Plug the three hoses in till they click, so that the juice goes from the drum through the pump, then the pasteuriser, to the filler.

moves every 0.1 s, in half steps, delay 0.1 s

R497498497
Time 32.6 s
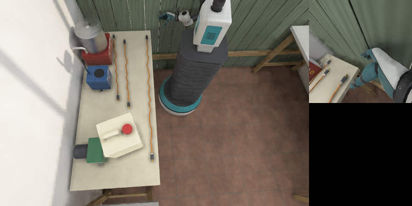C569 R516768553419550469465502594096t515488623i521606624m504606625r487607622l472604602e638726560

Rm500498500
Ri498500500m500481499r500489501l500498501
Ri496500500m500456485r500458494l502476507
Ri495500500m502445462r502436467l506446496
Rm502458456r503449447l507439468
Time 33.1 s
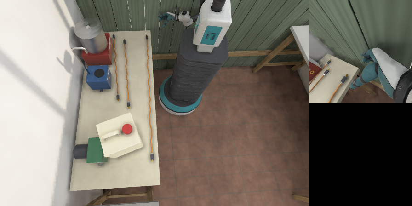C569 R516768553419549469465502594086t515488623i518605624m504573618r487578620l473590608e638725561

Ri498500500m502482468r502476456l505460455
Rl501489465
Rm500499494l500501483
Rm500500496r500500498l500501494
Rr500501496l501500497 B500502502
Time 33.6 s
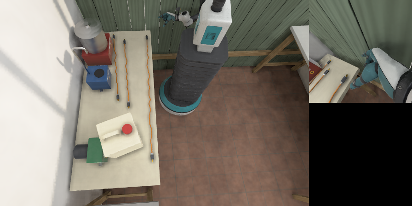C569 R516768553419549469465502594072t515488623i516605624m506544577r490539570l478539562e638725561

B501507506
Rr500500498 B503513511
Rr500500499 B504520517
R492498491 B505527523
B507534528
